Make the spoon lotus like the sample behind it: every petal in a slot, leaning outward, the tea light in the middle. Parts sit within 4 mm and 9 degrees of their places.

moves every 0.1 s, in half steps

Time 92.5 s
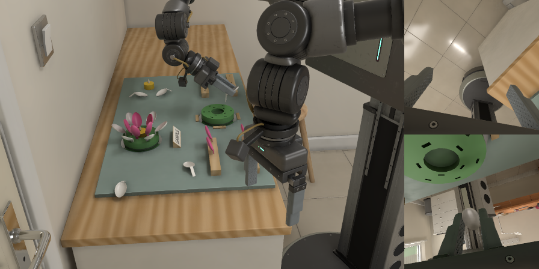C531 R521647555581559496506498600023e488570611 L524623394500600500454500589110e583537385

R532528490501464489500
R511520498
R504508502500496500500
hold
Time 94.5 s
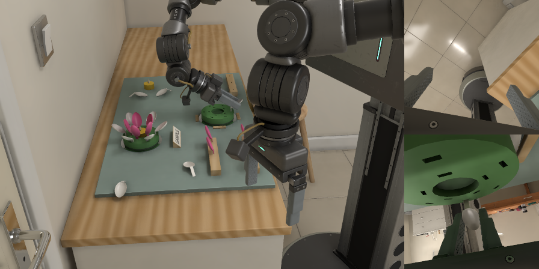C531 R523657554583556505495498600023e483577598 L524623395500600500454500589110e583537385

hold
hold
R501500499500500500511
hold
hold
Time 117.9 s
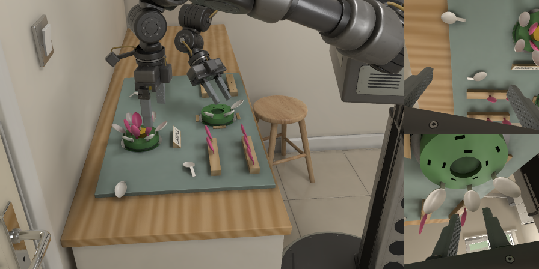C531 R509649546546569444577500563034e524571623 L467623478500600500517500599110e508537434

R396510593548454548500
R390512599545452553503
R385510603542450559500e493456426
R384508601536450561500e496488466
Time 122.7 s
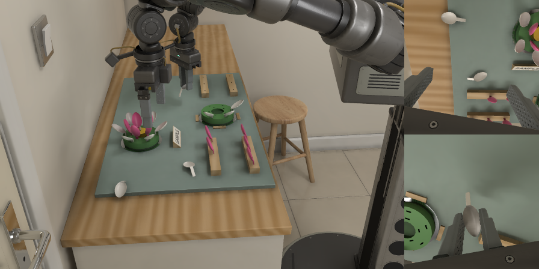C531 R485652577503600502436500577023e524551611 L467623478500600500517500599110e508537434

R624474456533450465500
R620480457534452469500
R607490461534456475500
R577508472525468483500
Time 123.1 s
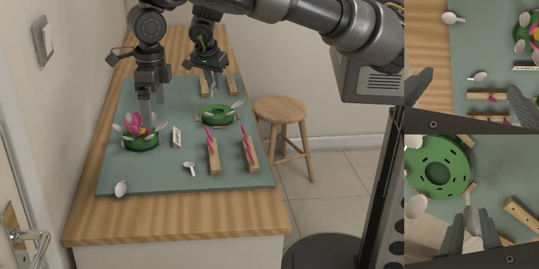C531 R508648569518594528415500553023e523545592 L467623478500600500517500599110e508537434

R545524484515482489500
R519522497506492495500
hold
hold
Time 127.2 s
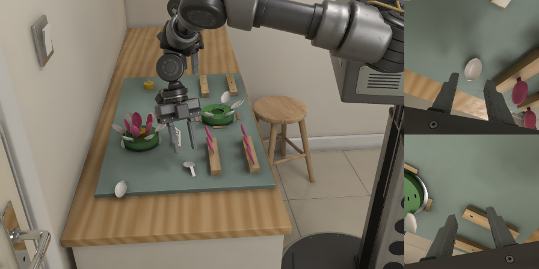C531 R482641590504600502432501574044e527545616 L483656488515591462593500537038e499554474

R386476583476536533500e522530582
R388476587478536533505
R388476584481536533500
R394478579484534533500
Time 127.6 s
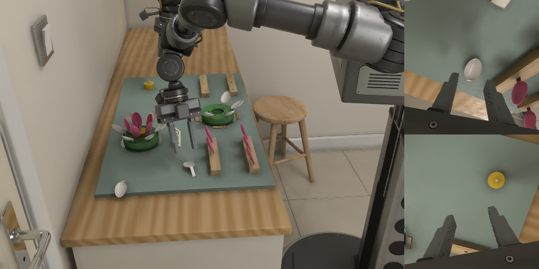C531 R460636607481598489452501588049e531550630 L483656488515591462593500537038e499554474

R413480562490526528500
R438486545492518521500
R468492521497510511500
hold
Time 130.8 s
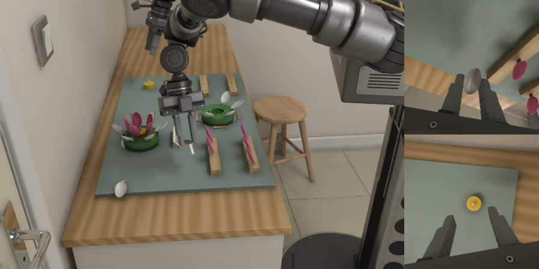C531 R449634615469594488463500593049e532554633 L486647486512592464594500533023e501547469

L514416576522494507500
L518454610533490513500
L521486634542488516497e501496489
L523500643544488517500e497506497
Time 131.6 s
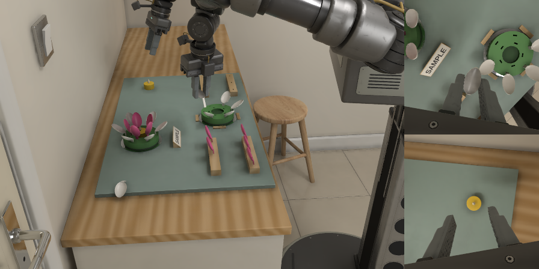C531 R449634615468594488463500593049e532554633 L494638537491598515588501547022e502543469

L522502644544488522500e497528551
L521506640543490524500
L518522616534490520500
L514546584525492516500
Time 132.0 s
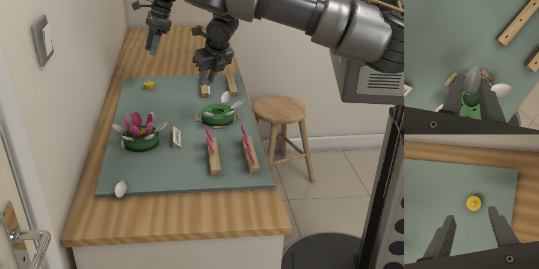C531 R449634615468594488463500593049e532554633 L498640562476589538585501553022e502550480

L507562547516496509500
L503562521e493552517
L500544506
L500522500
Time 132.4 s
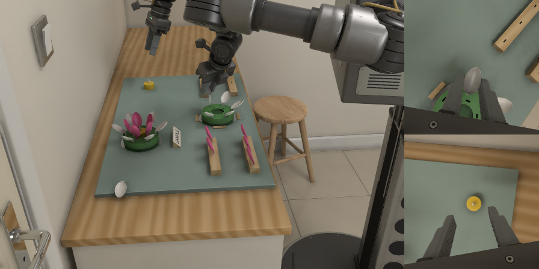C531 R449634615469594488463500593049e532554633 L498650566473587542584500554022e501560485

hold
hold
hold
hold
L499504499
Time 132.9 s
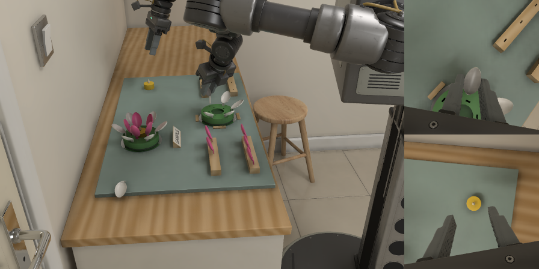C531 R449634615468594488463500593049e532554633 L498651566473587542584500554022e500561485

L499510499
L500512500500498500500
L500510500
L500508500
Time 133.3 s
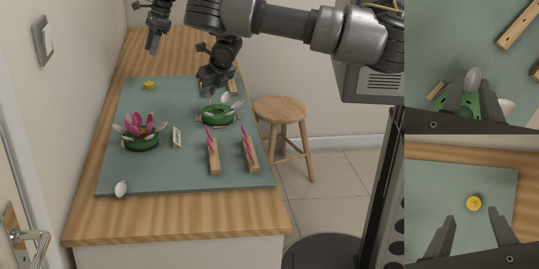C531 R449634615468594488463500593049e532554633 L498653566473587542584500555022e500562485

L500508500
L500508500
L500510500
L500512500
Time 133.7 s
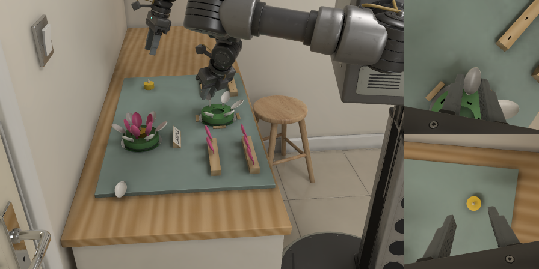C531 R449634615468594488463500593049e532554633 L498655566472587542584500555022e500564486

L500512500
L500512500
L500512500
hold
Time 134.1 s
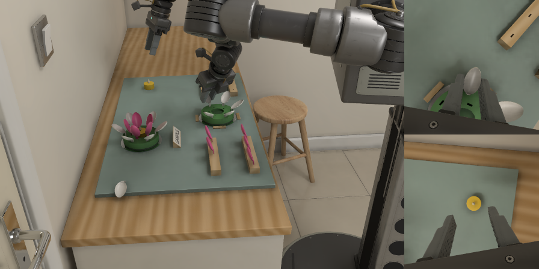C531 R449634615468594488463500593049e532554633 L498658566473587542584500555022e500566486

L501504499
hold
hold
L500500500500500500511
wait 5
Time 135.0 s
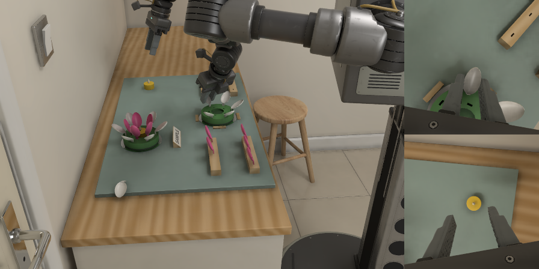C531 R449634615468594488463500593049e532554633 L498658566473587542584500555025e500567486

hold
hold
hold
L500486500
L500466500
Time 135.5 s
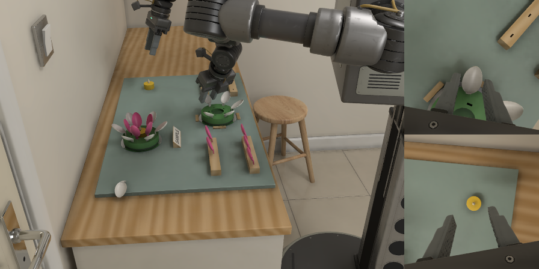C531 R449634615469594488463500593049e532554633 L498656566472587542584500555033e500566486

L498448491497510500500e502452485
L493440477493522498500e501440465
L482452449488548495500e494450430
L469474420481576493500e491464412
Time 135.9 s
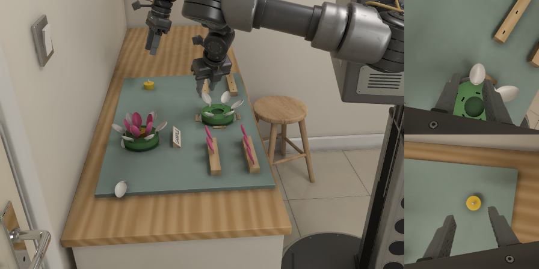C531 R449634615468594487463500593049e532554633 L496646560483590541594501535033e500556479

L456492394473598494500e495470419
L453500384470606497500e504462453
L450502381469610504500e511456485
L448500382470610511500e513460502
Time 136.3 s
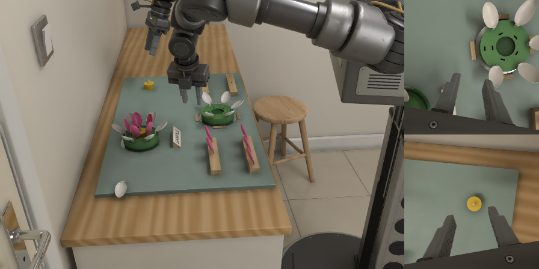C531 R449634615469594488463500593049e532554633 L486646537508597525593502463033e500549468

L446500379471612515500e507478502
L443502379475610520503e501496489
L437502379479610524500e496504466
L436502380484610527500e496506445
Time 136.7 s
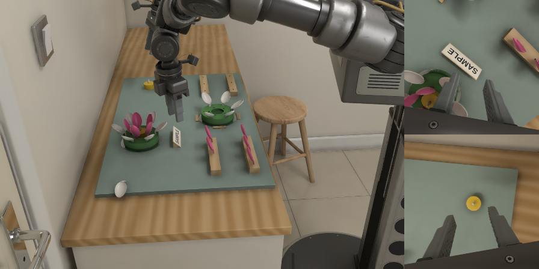C531 R449634615468594488463500593049e532554633 L474646514504600504542502409036e500547465

L437500385490610531500e497508419
L437500387494612532500e503510393
L434500390501612534500e513510370
L435500392507612532500
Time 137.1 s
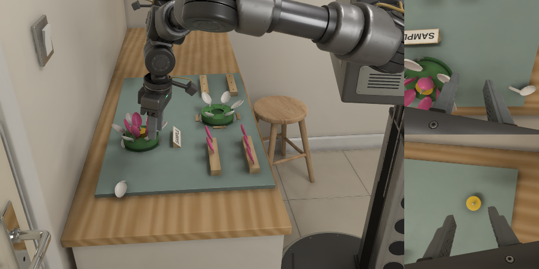C531 R449634615468594487463500593049e532554633 L462646492485599506468501405036e501548445

L438498395514610528500
L441496398518612527500
L445496402523610523500
L449498404526608517500
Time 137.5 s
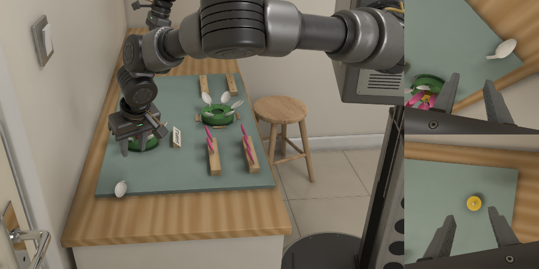C531 R449634615468594488463500593049e532554633 L451646474482594529416501445036e508552419

L455512411526598511500
L463532423524586508500e483568505
L476548446517562504500e472580523
L487554474510534502500e476572524
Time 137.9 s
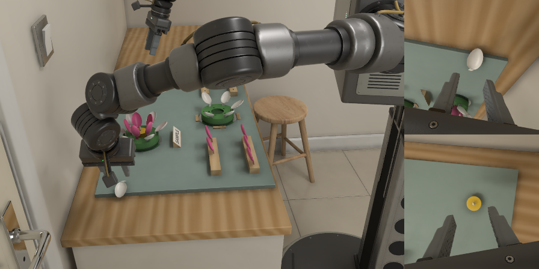C531 R449634615468594488463500593049e532554633 L444652458502587550400500503036e507564418

L495542491
L500520497500504500500
hold
L501498501500500500500
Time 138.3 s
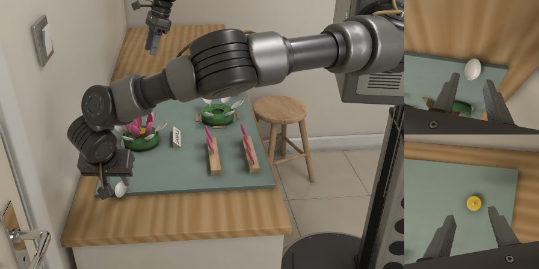C531 R449634615468594488463500593049e532554633 L443657457503586550400500506036e505570420

hold
L500502503
L498512507
L499522514e492528509
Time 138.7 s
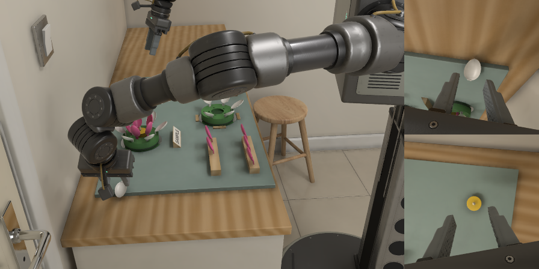C531 R449634615468594488463500593049e532554633 L443658458503586550400500506036e505570421

L500532518500502500500e491534514
L502536520e494530514
L500532518
L501524516500500500497
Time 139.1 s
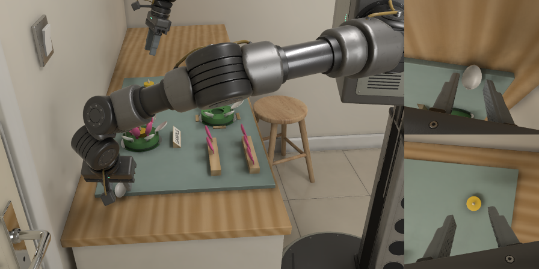C531 R449634615469594488463500593049e532554633 L443665462504586550400500507036e503576423

L501514510
L501508504
L501504501500500500497
hold
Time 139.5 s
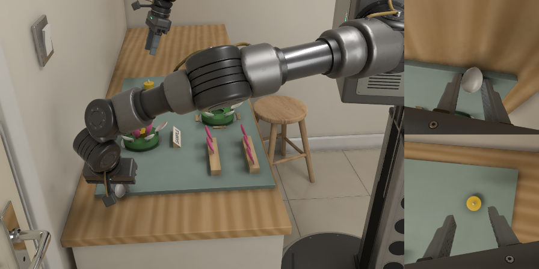C531 R449634615468594488463500593049e532554633 L443666463504586550400500507030e503578424

L500500500500500500497
hold
L500500500500500500497
hold
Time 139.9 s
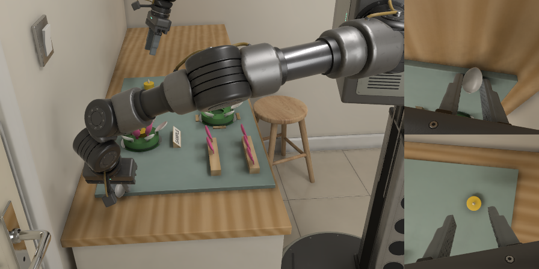C531 R449634615468594488463500593049e532554633 L443666463504586550400500507026e503578424

L500500500500500500497
hold
L500500500500500500497
hold
L501494499500500500497
L501474499
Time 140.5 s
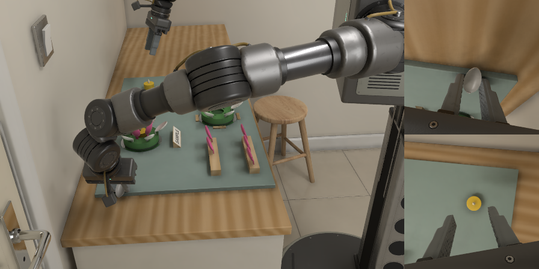C531 R449634615468594488463500593049e532554633 L443666463504586550400500507024e503577424

L504450504499502501497
L514420522494510503500
L529408544487520504497
L547432576477536504500
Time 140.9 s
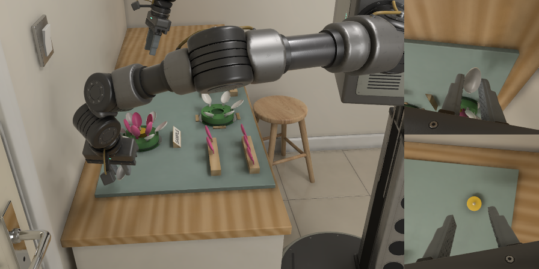C531 R449634615469594488463500593049e532554633 L446652466505588547401499513023e504566423

L564468601468548507500e482440575
L570490617465554509500e479452591
L569494619467556514500
L567496614468556518500
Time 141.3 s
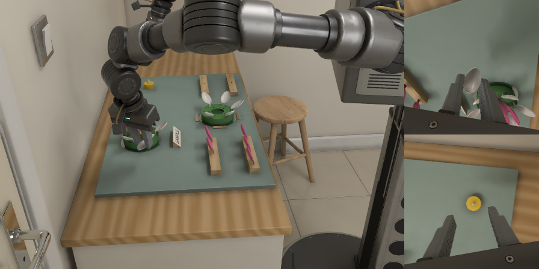C531 R449634615469594488463500593049e532554633 L458648488511597523412499547023e500555439

L567494614469556520500
L566494618470556524500
L563494621475556526500
L561494620477554528500
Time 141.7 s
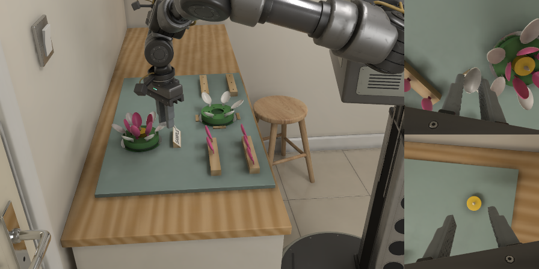C531 R449634615469594488463500593049e532554633 L471647511500600500436500577023e501546464

L560492621481554530500
L561492622484556533500
L560492624487556533500
L557498621490552533500e547502622
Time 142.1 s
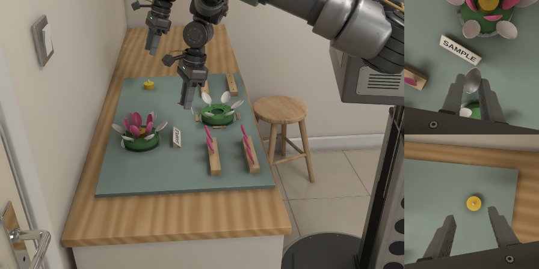C531 R449634615469594488463500593049e532554633 L483646535476597493470500595023e508541492

L552506612493548531500e534528598
L537524577497534521500e514548563
L520534544499520511500e500552533
L506526516e495536512
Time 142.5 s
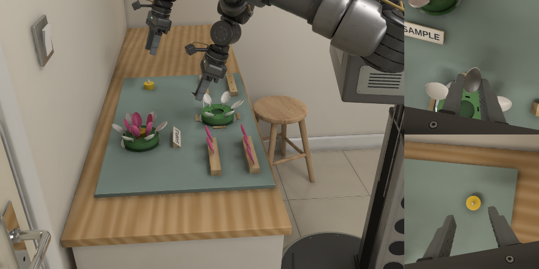C531 R449634615468594487463500593049e532554633 L491649552460592497494500600023e512549506

L501510504501502501500
hold
hold
hold
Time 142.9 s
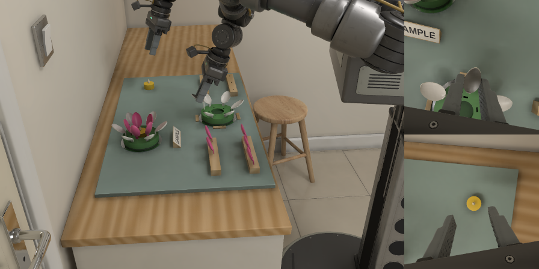C531 R449634615468594488463500593049e532554633 L491651553459591498495500600023e512551506

L499502499
L499508499
L499510499
L500510500499500501500
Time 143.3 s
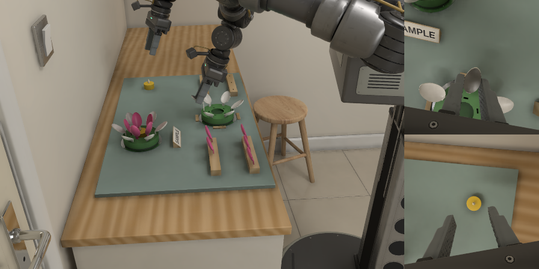C531 R449634615468594488463500593049e532554633 L491652553459591498495500600023e512551506

L500508500
L503508500
L500508500
L500510500
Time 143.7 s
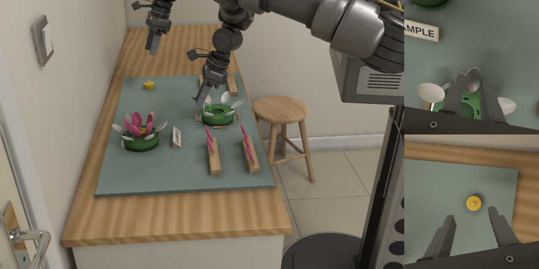C531 R449634615468594488463500593049e532554633 L491654553459591498495500600023e512553508

L499512499e493516495
L500512500e492524497
L500512500e491520492
L500512500e493518495
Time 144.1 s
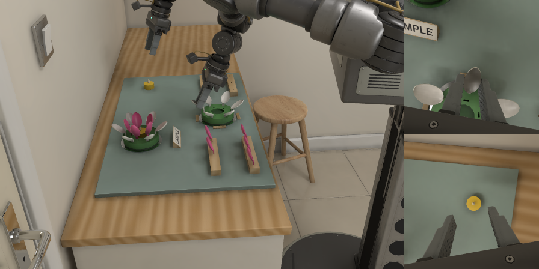C531 R449634615468594488463500593049e532554633 L491656553459591498495500600023e511556507

L501510499e495516497
L501506499e497512500
Le500500500
hold
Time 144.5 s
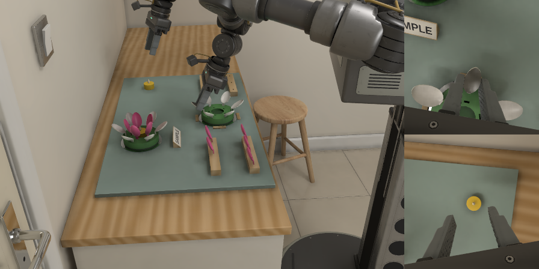C531 R449634615468594488463500593049e532554633 L491658553459591498495500600023e510559507

hold
R500520500 L500500500500500500511
R500542500 L500496500
R500570500 L500480500
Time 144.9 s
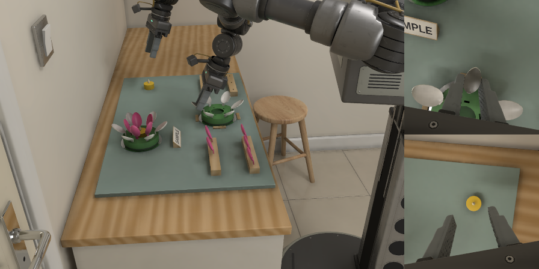C531 R449637615469594488463500593049e531557633 L491657553459591498495500600023e510558507

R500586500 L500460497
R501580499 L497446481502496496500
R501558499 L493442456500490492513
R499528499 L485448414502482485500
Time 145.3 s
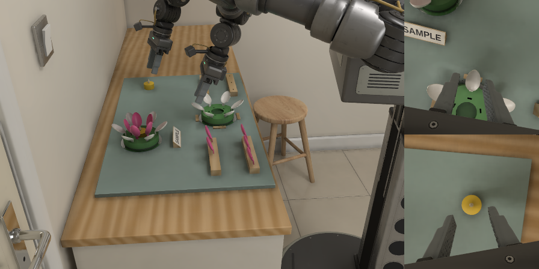C531 R449652615469594487463500593049e529566633 L491648549461592497492500600036e509551501

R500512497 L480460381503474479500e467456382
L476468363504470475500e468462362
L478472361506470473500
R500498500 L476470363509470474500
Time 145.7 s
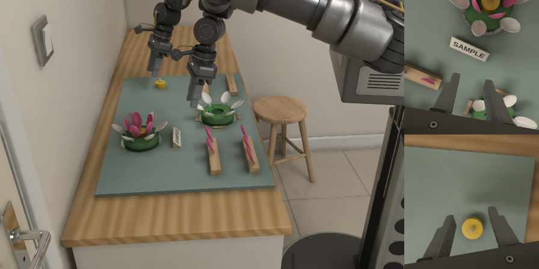C531 R449654615469594488463500593049e529567633 L486641524477597494474500597036e503544475

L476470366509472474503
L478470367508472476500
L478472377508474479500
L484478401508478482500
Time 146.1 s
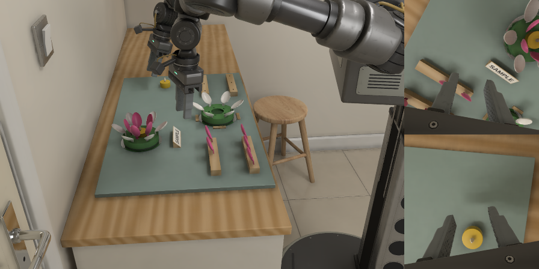C531 R449654615468594488463500593049e529567633 L482635498494600498456499590039e503542446

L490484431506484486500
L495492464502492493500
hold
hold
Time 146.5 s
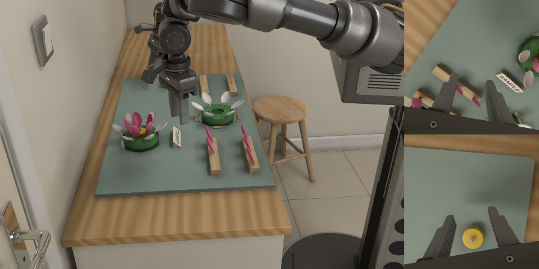C531 R449654615468594488463500593049e529567633 L480633489500600500450500586039e505542436

hold
hold
R514494501502500496500
R531488505505500490500
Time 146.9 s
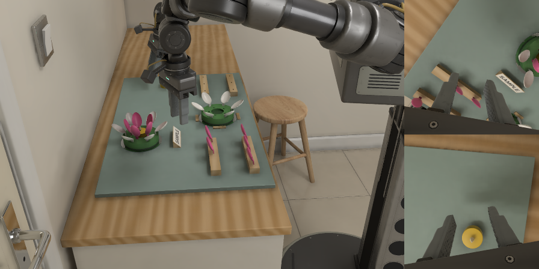C531 R449654615469594488463500593049e529567633 L480633489500600500450500586039e505542437

R551484508507500483500
R562488509507500478500
R553502509507500481500
R534514505505500488500
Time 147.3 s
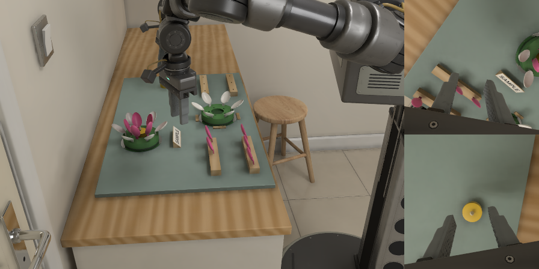C531 R460652617481598492463500593049e531562634 L480633489500600500450500586039e505542437

R515516502
R506508500502500496500
hold
hold
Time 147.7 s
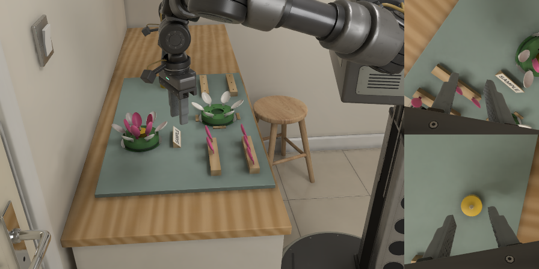C531 R462654617484599494463500593049e530563633 L480633489500600500450500586039e505542437

R500498500
R500506500
R497520500
R495534497
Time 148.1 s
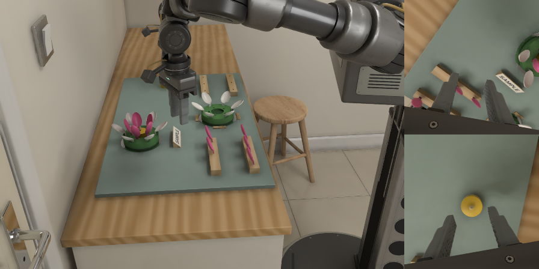C531 R462655617484599494463500593049e530564633 L480633489500600500450500586039e505542437

R492540497
R493538498
R495532497
R496522498499500501497
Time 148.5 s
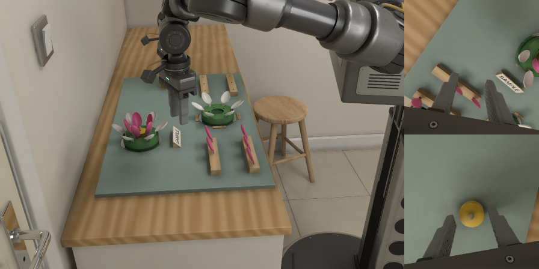C531 R460663616484599494463500593049e528569631 L480633489500600500450500586039e505542437

R499514499
R500506500
R500502500501500501497
hold
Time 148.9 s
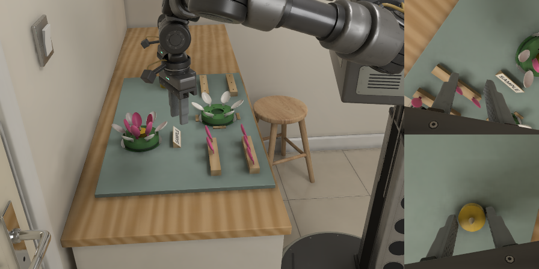C531 R460665616484598493463500593043e528571631 L480633489500600500450500586039e505542437

R500500500500500500497
hold
R500500500500500500497
hold
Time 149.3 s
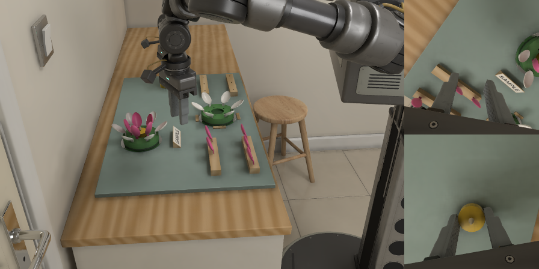C531 R460665616484598493463500593037e528571631 L480633489500600500450500586039e505542437

R500498500500500500497
hold
R500500500500500500497
hold
R500488500
R500466500
